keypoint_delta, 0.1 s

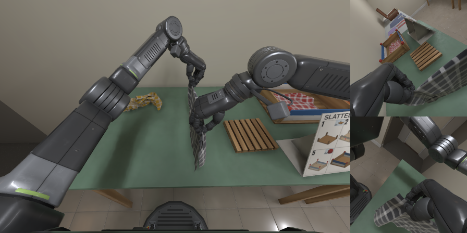R 88 323 235, 1 100 0, -100 1 0, 0, tips 17 46 121, 21 59 126, 4 56 125, -12 52 122, -28 53 109. L 83 324 487, 0 100 -1, -100 0 -3, 0, tips 12 -40 124, 22 -48 125, 3 -49 126, -13 -47 122, -28 -49 110. Base. Head 0 48. Camera 622, 0 74 67, 100 0 0

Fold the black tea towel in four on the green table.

R500500500t500507497i499490496m500496498r500501500l500500500 L500500500500500500500500500t505481493i498510496m501507497r500499500l500499500 B500500500 E501499
